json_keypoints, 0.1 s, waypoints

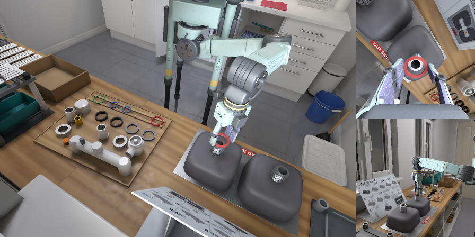R 651 225 167, 0 0 -100, 67 -74 0, 56. Base. Camera 1087 167 659, -68 -15 -72, -29 95 7
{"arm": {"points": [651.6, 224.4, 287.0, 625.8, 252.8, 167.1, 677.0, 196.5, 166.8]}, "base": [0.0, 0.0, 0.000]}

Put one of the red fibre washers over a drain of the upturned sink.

{"arm": {"points": [651.9, 224.4, 286.9, 626.9, 252.2, 167.1, 676.0, 197.3, 166.8]}, "base": [-0.4, -0.1, 0.000]}
